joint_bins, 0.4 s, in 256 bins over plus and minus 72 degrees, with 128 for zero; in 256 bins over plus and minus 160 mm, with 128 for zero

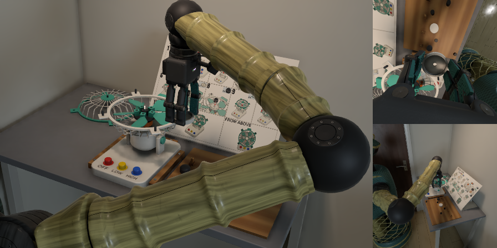R joints 148 64 55 118 -61 -98 -30, 562 -352 1023, -1 -1 -100, -98 21 1, 55. Torso joints 429. Camera -397 -619 1543, 84 22 -49, 28 -96 4

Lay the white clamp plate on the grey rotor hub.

119 109 131 120 133 139 134 102 127
